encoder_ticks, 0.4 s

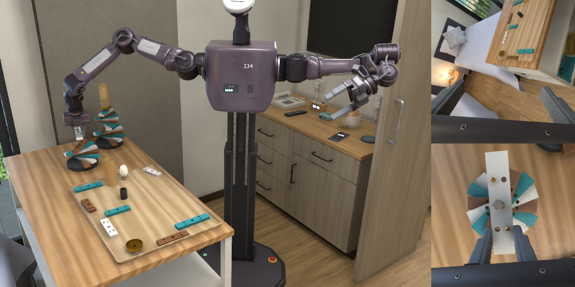R joints 41 115 -92 75 -54 18 30, 57 -754 181, -21 -11 -97, -48 88 0, 29. L joints 92 100 -69 107 -77 60 158, 387 332 473, 20 -84 -50, -55 33 -77, 110. Torso joints 866. Base. Camera 1786 100 951, -91 -11 -41, -12 99 0
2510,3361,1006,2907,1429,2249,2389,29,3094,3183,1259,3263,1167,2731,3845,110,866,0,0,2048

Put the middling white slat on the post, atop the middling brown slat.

2524,3300,931,2873,1500,2245,2423,0,3094,3184,1259,3264,1167,2731,3845,110,866,0,0,2048
